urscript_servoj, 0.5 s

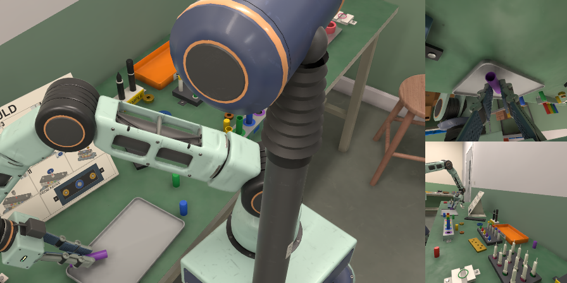R joints -42 60 6 81 -16 83 -9, 338 239 46, -33 -62 -71, 89 -45 -3, 17. Torso joints 373. Base. Camera -313 525 1051, 48 -52 -70, -73 -68 1
servoj([-0.7305, 1.0542, 0.1044, 1.4122, -0.2718, 1.4551, -0.1523])
rq_move(223)
set_torso([0.373])
set_base([0.000, 0.000, 0.0000])

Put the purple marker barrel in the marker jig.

servoj([-0.5929, 0.7895, 0.1804, 1.6930, -0.2941, 1.1630, -0.3556])
rq_move(239)
set_base([0.000, 0.000, -0.0001])
